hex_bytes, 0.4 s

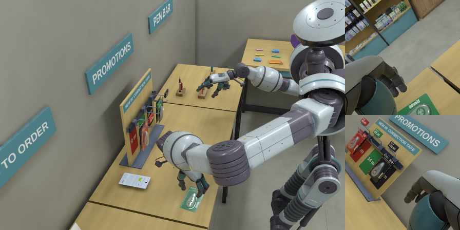R 174 1012 1729, -55 83 5, -82 -53 -22, 66, tips 22 -1 153, 21 116 155, 8 55 93. L 45 1098 1009, 1 100 2, -90 0 44, 58, tips 21 -19 154, 33 -97 154, 9 -98 154. Base. Camera 1183, -2 56 83, 100 4 0

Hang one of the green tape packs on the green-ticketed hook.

80080080080080080071C80080080080080080080080080084B7D398D83782D784846800800800800800800800800800800800800
